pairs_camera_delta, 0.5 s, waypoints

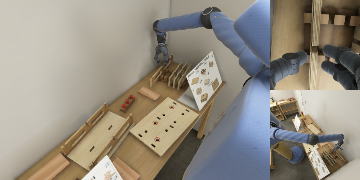R 238 -231 1655, 11 77 63, 84 27 -48, 24, tips 0 -24 177, 15 22 178, -15 22 178. Base. Camera 1083, -5 -74 -67

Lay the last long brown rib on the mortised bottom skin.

position x=+2 y=+23 z=+21 rotation rx=+0.4 ry=+0.1 rz=+0.0 grip=-1 thumb thumb_x=+0 thumb_y=+1 thumb_z=-1 index index_x=+0 index_y=+0 index_z=+0 middle middle_x=+0 middle_y=+0 middle_z=+0 | base forward=+0 left=+1 turn_left=+0.0
